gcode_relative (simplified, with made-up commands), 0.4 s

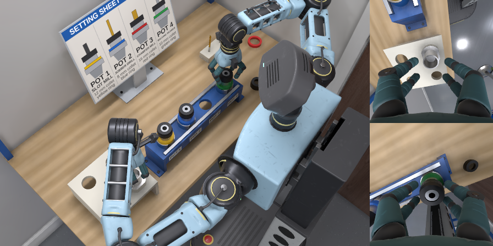R 341 -191 177, 0 0 -100, -50 -87 -1, 48, tips 18 -32 131, 19 32 131, -19 32 131, -19 -32 131. L 339 282 205, 0 1 -100, -95 32 0, 48, tips 18 32 131, 19 -32 131, -19 -32 131, -19 32 131. Base. Camera -91 585 1301, 32 -41 -86, -78 -62 0

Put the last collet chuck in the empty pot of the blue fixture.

T1 G91 G1 X0.9 Y-1.3 Z-0.7 A0.0 B0.0 C0.0 S47.7
T2 G91 G1 X0.1 Y-1.7 Z-0.5 A0.0 B0.0 C0.0 S48.5
